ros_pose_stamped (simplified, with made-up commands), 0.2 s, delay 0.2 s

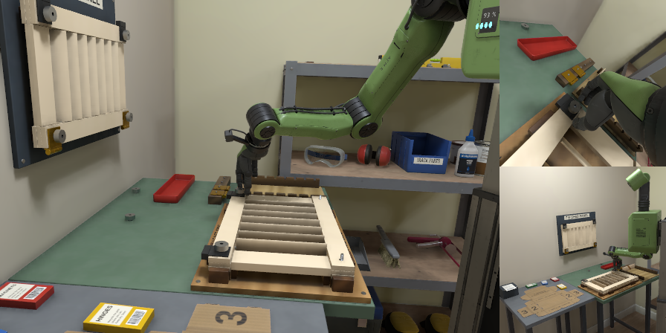R 373 -476 65, 0 0 -100, -17 -99 0, 38, tips 15 20 125, 24 73 125, 6 73 125, -10 40 66. Base. Camera 745 459 364, -37 -90 -23, -93 37 4
pose: {position: {x: 0.3729, y: -0.4758, z: 0.0654}, orientation: {x: 0.996, y: -0.086, z: 0.000, w: 0.000}}
gripper: {position: 0.0380}
thumb: {thumb_x: 0.0153, thumb_y: 0.0200, thumb_z: 0.1247}
index: {index_x: 0.0239, index_y: 0.0726, index_z: 0.1250}
middle: {middle_x: 0.0063, middle_y: 0.0733, middle_z: 0.1250}
ring: {ring_x: -0.0098, ring_y: 0.0403, ring_z: 0.0659}
base: {forward: 0.0000, left: 0.0000, turn_left: 0.000}

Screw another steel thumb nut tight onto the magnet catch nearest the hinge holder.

pose: {position: {x: 0.3864, y: -0.4803, z: 0.0668}, orientation: {x: 0.997, y: -0.082, z: 0.000, w: -0.004}}
gripper: {position: 0.0381}
thumb: {thumb_x: 0.0153, thumb_y: 0.0199, thumb_z: 0.1248}
index: {index_x: 0.0246, index_y: 0.0723, index_z: 0.1250}
middle: {middle_x: 0.0063, middle_y: 0.0725, middle_z: 0.1250}
ring: {ring_x: -0.0098, ring_y: 0.0405, ring_z: 0.0658}
base: {forward: -0.0001, left: 0.0000, turn_left: 0.000}
